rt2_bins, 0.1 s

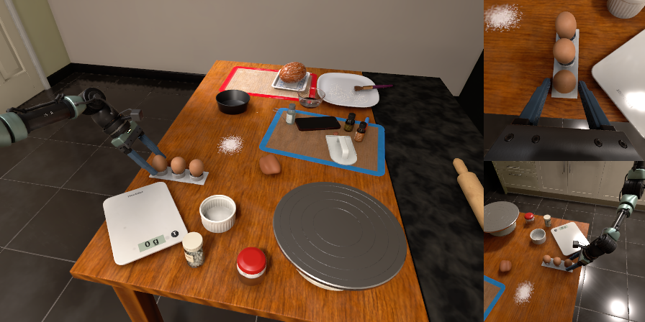R 543 194 34, 45 -34 -82, -70 -71 -9, 53. Camera 399 -504 606, 41 65 -64, 85 -53 0

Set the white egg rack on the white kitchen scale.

0 133 123 126 125 129 132 86
